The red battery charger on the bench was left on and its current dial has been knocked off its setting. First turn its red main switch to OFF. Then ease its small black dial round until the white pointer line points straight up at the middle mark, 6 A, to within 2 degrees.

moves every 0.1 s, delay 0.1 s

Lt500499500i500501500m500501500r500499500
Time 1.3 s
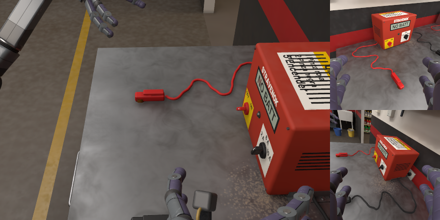C543 R524604316542538582590475465151t522413676i522587676m478587676r478413676e410626215 L474617474580544460454503411151t522588676i522412676m478412676r478588676e364658445

L502501498501500501500t500491500i500509500m500509500r500491500
L506503496501499502500t500488500i500512500m500512500r500488500
L513507491503498504500t500489500i500511500m500511500r500489500
L520511486505496506500t500492500i500511500m500511500r500489500
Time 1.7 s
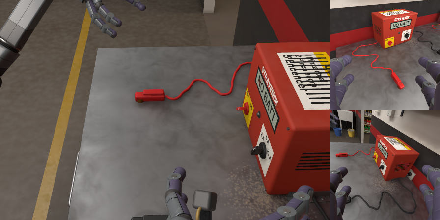C543 R524604316543538582590475465151t522413676i522587676m478587676r478413676e410626215 L476618473580546461455503411136t522577676i522423676m478423676r478577676e364657446

L525513482506495507500t500495500i500511500m500511500r500489500
L526514480506496506500t500495500i500511500m500511500r500489500
L525514479506496505500t500494500i500511500m500511500r500489500e504499503
L525514479506495504500t500493500i500511500m500511500r500489500e505499502
